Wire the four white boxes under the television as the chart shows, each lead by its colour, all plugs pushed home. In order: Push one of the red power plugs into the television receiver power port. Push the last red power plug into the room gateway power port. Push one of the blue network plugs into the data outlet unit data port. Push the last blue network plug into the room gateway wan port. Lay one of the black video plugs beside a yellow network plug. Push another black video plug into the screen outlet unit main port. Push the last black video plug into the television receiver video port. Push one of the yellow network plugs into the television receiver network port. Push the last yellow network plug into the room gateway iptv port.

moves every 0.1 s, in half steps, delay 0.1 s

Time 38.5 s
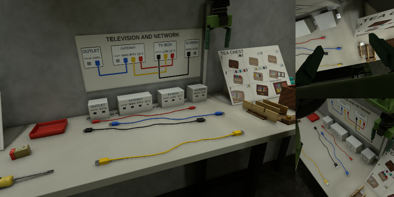C521 R589518467500600500597500526104e621396373

hold
B500499503
B500495512
B500490525
B500485538
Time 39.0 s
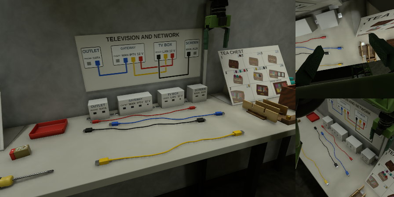C521 R585518466500600500596500528104e620396373

B500481549
B499477558
B497474566
B495471572
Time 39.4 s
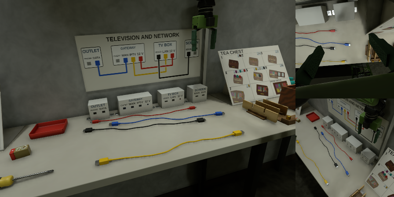C521 R565518456500600500591500542104e614396370

B494469576
B492469578
B490470578
B489472575
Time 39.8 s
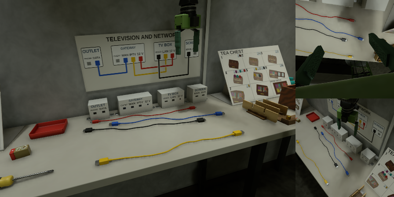C521 R541518433500600500579500562104e608396360

B489474570
B489478564
B489482556
B490485546
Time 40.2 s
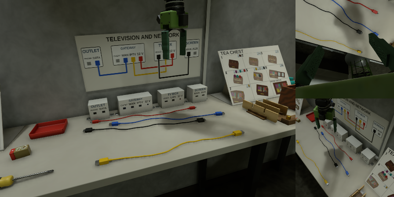C521 R524518405500600500564500576104e604396348

B492489534
B495493522
B498497510
hold
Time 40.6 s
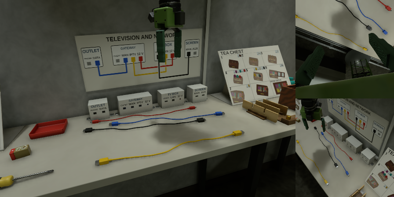C521 R518518391500600500557500582104e604396340

hold
hold
hold
hold
R507512510500514500460
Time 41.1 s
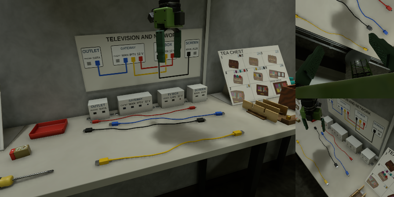C521 R519518391500600500557500582104e604396340

R514528522500530500460
R524546538500546500460
R530556546500558500460
R535562552500568500460
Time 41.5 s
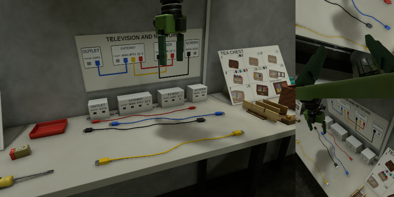C521 R521523396500600500572500569081e603397343

R535566552500570500460
R536566554500570500471
R537566553500570500500
R537566553502572499500
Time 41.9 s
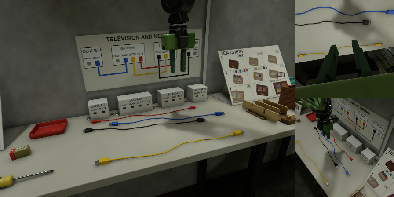C521 R529537407500600499597500525024e601402353

R537564551502572499500
R535568552500570500500
R536566554501570502500
R536566554502570499500
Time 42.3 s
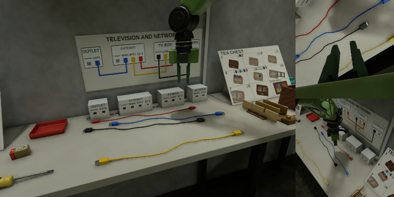C521 R536550417500600500598499478023e599408364

R536564554502570499500
R535566552500570500500
R537568551500572500500
R534568550500570500500
